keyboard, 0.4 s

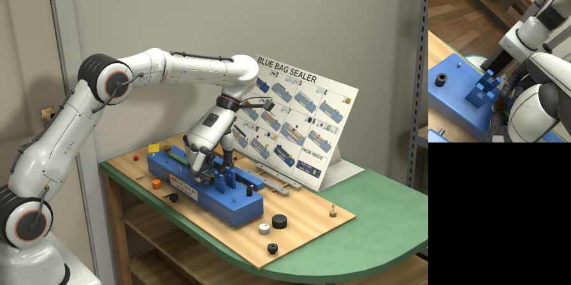R -49 883 1568, -2 100 -1, -72 -2 -69, 14, tips 24 42 155, 24 92 157, 9 62 105, -14 57 94, -31 56 85. Base. Camera 960, -2 44 90, 100 5 0

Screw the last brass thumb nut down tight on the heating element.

> a1 f1 s2 q21 x1
